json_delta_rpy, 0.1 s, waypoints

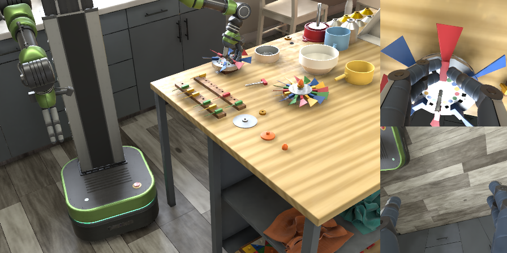R 659 -171 1046, 0 0 -100, 100 0 0, 126, tips 0 -75 146, 12 74 147, -12 74 147. L 174 688 877, -3 11 -99, 23 -97 -12, 7, tips 0 13 145, 12 -11 147, -12 -12 146. Base. Camera 1911 -129 1810, -78 26 -56, 35 93 -6

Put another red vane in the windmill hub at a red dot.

{"right": {"position": {"x": 0.6, "y": -0.2, "z": -0.3}, "rotation": {"roll": 0.1, "pitch": -0.1, "yaw": 0.0}}, "left": {"position": {"x": 0.0, "y": 0.1, "z": -5.6}, "grip": 0.00, "thumb": {"thumb_x": 0.0, "thumb_y": -8.4, "thumb_z": -3.5}, "index": {"index_x": 0.0, "index_y": 8.1, "index_z": -2.9}, "middle": {"middle_x": 0.0, "middle_y": 6.7, "middle_z": -2.7}}, "base": {"forward": 0.0, "left": 0.3, "turn_left": -0.1}}
